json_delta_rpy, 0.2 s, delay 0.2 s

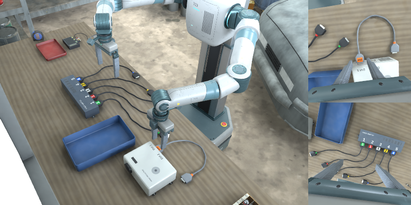R 716 -99 1035, 0 0 -100, 0 -100 0, 128. L 760 328 889, 0 0 -100, 11 99 0, 56. Camera 1335 886 1921, -50 -51 -70, -74 68 2

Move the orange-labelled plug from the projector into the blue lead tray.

{"left": {"position": {"x": 0.5, "y": 0.4, "z": -14.5}}}
